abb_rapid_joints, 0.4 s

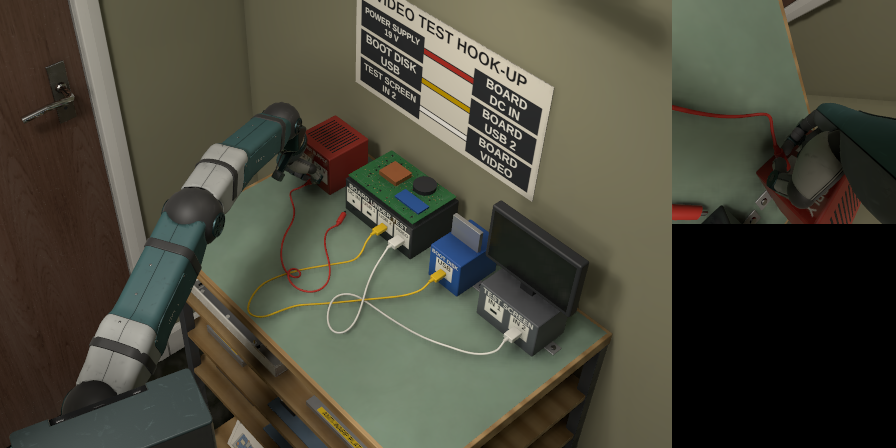R joints 47 64 42 46 -77, 562 -574 32, -25 -59 -77, 87 22 -45, 1, tips 19 34 107, 19 56 107, 7 45 63. Torso joints 571. Base. Camera -831 39 1382, 65 -31 -70, -43 -90 0
MoveAbsJ [46.7,63.9,41.9,46.2,-77.4], vmax, fine, tool0;
g_MoveTo 1.2;
Set_thumb [18.5,34.1,107.1];
Set_index [18.8,56.0,107.4];
Set_middle [6.7,44.6,62.9];
Set_torso [571.2];
Set_base [0.0,0.0,0.0];

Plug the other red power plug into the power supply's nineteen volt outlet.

MoveAbsJ [47.0,65.3,39.0,47.4,-77.4], vmax, fine, tool0;
g_MoveTo 0.0;
Set_thumb [19.9,58.1,90.7];
Set_index [23.7,34.1,90.6];
Set_middle [6.7,44.6,62.8];
